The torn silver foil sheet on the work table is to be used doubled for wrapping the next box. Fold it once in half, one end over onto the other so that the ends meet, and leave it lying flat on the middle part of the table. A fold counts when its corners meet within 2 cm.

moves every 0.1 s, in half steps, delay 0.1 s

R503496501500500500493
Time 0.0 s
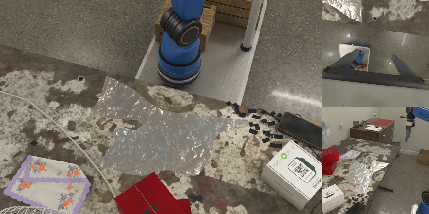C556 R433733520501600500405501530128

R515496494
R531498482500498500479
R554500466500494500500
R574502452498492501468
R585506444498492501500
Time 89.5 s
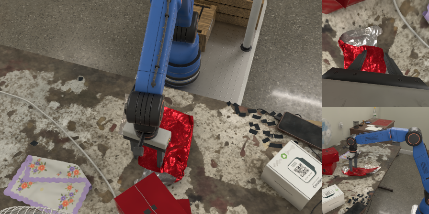C556 R489794397500600500407500537067

R504458502
R503436505499500498503
R507414508
R513400511500498500520
R535400517501496502500
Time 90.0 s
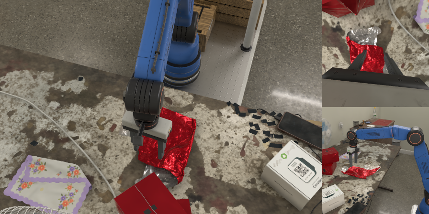C556 R491779398501600499407501537067

R557408518501492502538
R575422517501492502500
R583432516500492500510
R592442516500494500500
R599450515502498499506
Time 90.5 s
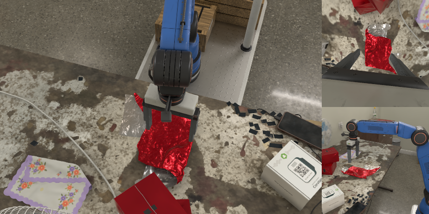C556 R508757402500600499405500530115

R601458511
R603464510500500500504
R604470509
R604474509
R602480505501500497500
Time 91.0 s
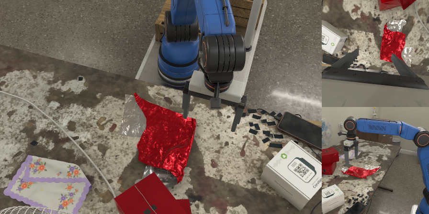C556 R536748404499600500405499530125

R595486505
R573492502
R546494503
R520496502
hold
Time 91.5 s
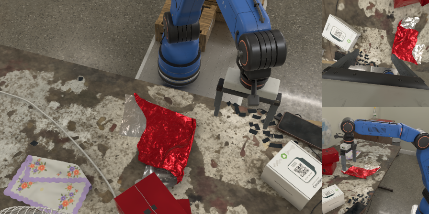C556 R555746405499600500405499530125

R501496502
hold
hold
hold
hold
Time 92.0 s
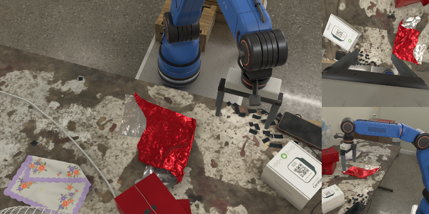C556 R555746405500600500405500530125

hold
hold
hold
hold
hold
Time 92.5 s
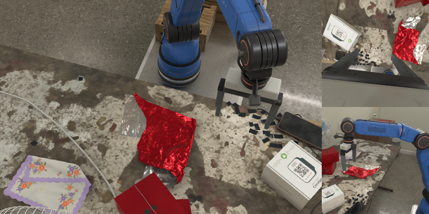C556 R555746405500600500405500530125

hold
hold
hold
hold
hold
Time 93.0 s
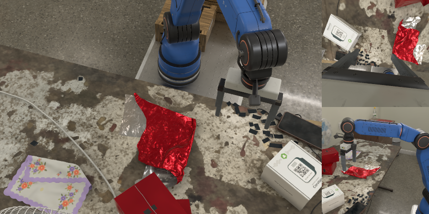C556 R555746405500600500405500530125

hold
hold
hold
hold
hold
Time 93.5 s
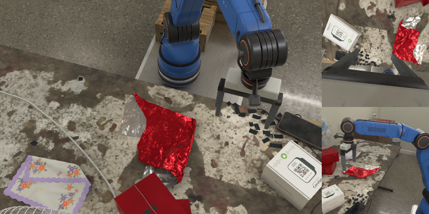C556 R555746405500600500405500530125

done
